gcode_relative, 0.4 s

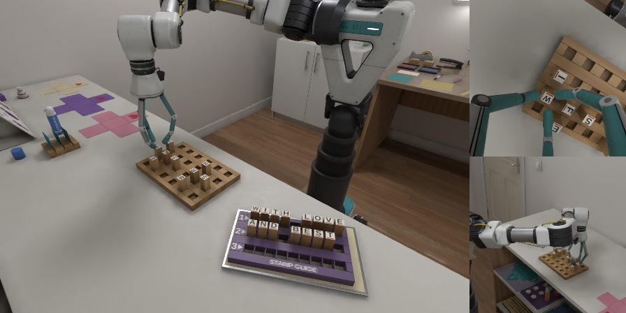R 553 -374 75, 0 0 -100, 10 100 0, 27, tips 0 -20 199, 17 10 200, -17 10 200. Base. Camera 950 221 477, -66 -51 -56, -61 79 0

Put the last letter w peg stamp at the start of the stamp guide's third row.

G91 G1 X0.7 Y0.7 Z-15.3
